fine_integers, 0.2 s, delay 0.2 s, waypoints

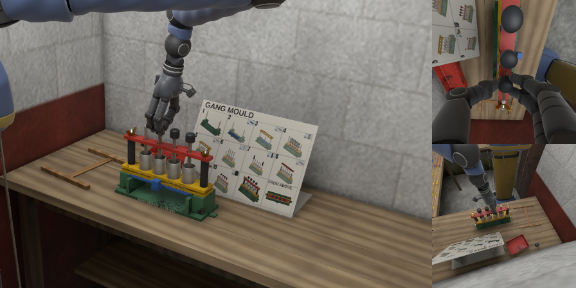R 637 -215 248, -5 17 -98, -99 -12 3, 17, tips 0 -20 175, 15 19 177, -15 19 177. Base. Camera -565 -1238 860, 76 52 -39, 58 -81 6
63703,-21450,24794,-22688,20197,2250,1666,0,-1978,17525,1517,1930,17697,-1517,1946,17746,0,0,0

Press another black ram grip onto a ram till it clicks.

63540,-21567,25394,-22718,20253,2274,181,0,416,16396,1517,94,16997,-1517,-194,16967,11,9,9
